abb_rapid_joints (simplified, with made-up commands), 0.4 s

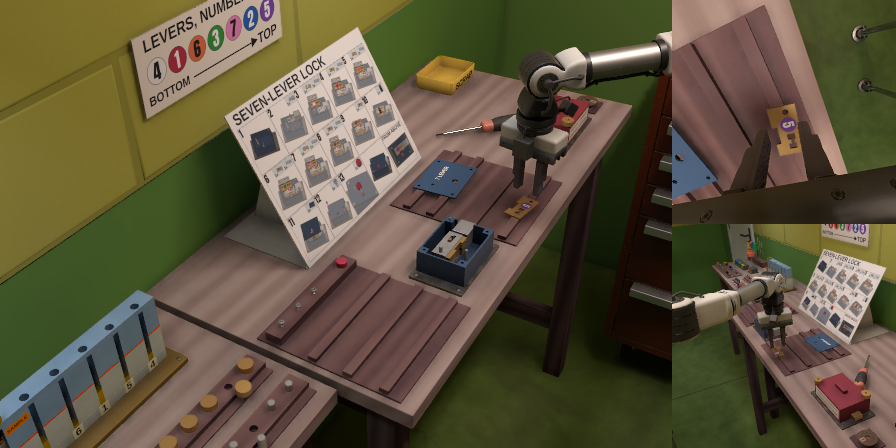R joints 76 95 -93 121 -87 85 -41, 638 -109 46, 0 0 -100, -100 6 0, 30. Torso joints 659. Base. Camera 107 1068 882, 52 -61 -59, -78 -63 -4
MoveAbsJ [75.9,95.1,-92.6,121.3,-86.6,85.2,-41.4], v10, fine, tool0;
g_MoveTo 30.0;
Set_torso [659.1];
Set_base [0.0,0.0,0.0];

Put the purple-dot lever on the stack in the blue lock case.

MoveAbsJ [75.8,94.5,-93.8,121.3,-87.8,84.5,-41.3], v20, fine, tool0;
g_MoveTo 44.0;
